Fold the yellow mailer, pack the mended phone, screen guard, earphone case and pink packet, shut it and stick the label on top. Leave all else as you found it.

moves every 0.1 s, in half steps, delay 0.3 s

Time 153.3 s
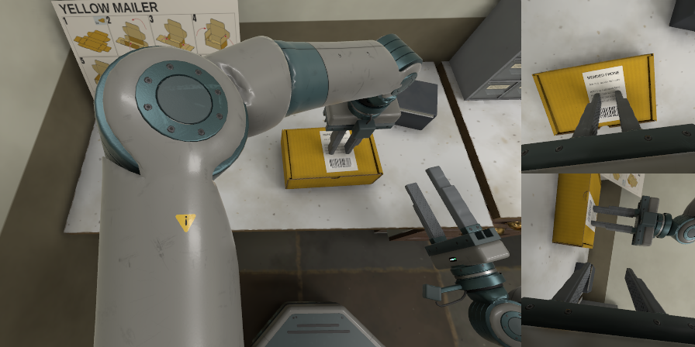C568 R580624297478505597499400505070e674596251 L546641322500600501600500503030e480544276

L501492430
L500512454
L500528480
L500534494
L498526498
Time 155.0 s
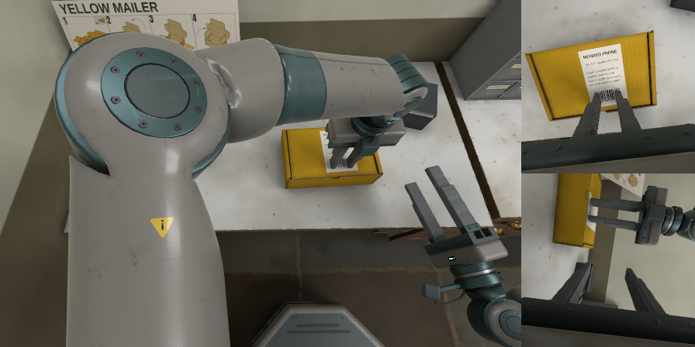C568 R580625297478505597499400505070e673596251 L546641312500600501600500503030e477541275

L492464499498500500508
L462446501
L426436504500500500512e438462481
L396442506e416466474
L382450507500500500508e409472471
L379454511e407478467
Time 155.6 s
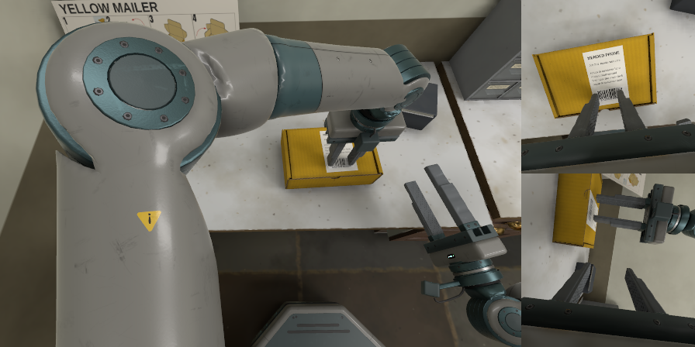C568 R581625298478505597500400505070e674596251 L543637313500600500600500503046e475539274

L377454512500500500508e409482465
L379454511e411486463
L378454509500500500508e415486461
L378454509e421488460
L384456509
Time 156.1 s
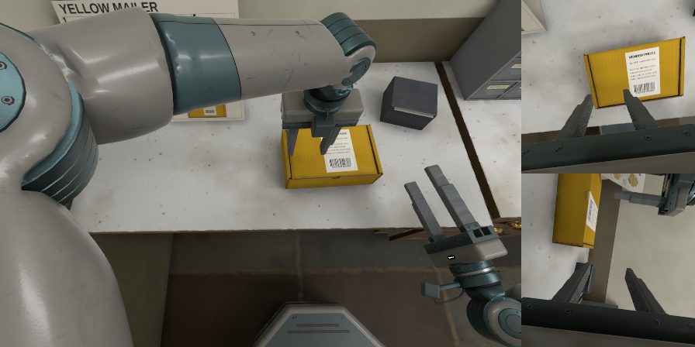C568 R580625298478505597499400505070e674596251 L521627315500600500600500503062e457532268

L414468507
hold
hold
hold
hold
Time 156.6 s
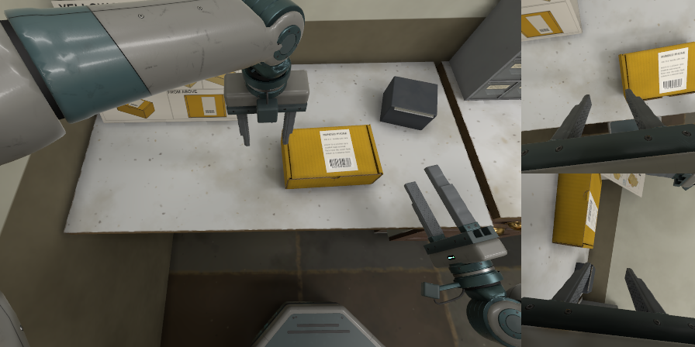C568 R580624298478505597499400505070e674596251 L499619317501600500600499503070e441529259

hold
hold
hold
hold
hold
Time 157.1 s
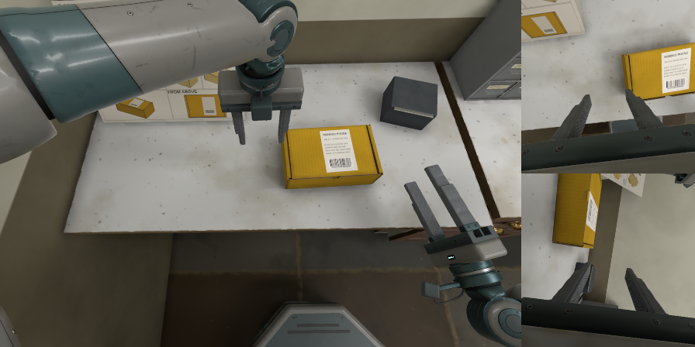C568 R580625298478505597499400505070e674596251 L498619318500600500600500503070e440529259

hold
hold
hold
hold
hold
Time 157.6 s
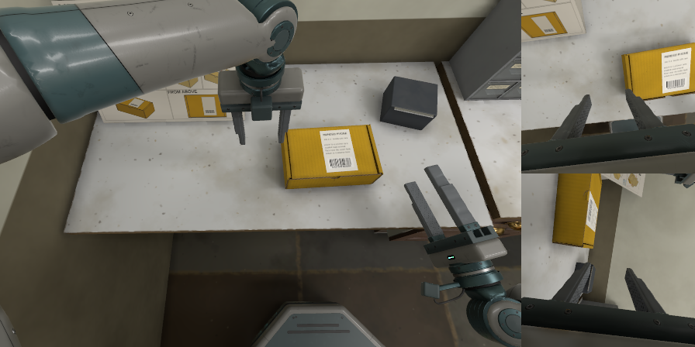C568 R580625298478505597499400505070e673596251 L498619318500600500600500503070e440529259

done
